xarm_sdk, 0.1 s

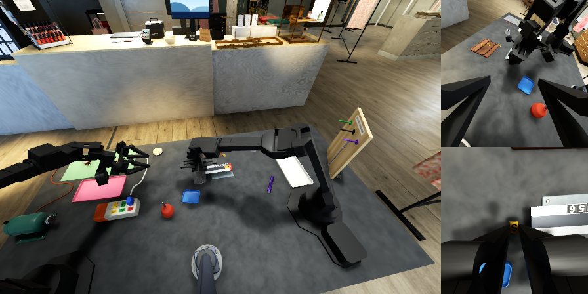R 348 -46 48, 13 -2 -99, -11 -99 0, 11. L 344 148 197, 0 -84 -54, -96 -16 24, 66. Camera -83 -22 668, 65 -19 -73, -27 -96 0
right.set_servo_cartesian([348.2, -45.6, 48.0, 179.7, -7.5, -6.2])
right.set_gripper_position(145)
left.set_servo_cartesian([343.7, 147.7, 196.7, 155.8, -53.4, -60.8])
left.set_gripper_position(850)

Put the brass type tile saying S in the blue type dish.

right.set_servo_cartesian([336.3, -34.4, 56.2, 179.8, -7.4, -10.6])
right.set_gripper_position(113)
left.set_servo_cartesian([343.8, 147.8, 196.7, 155.8, -53.4, -60.8])
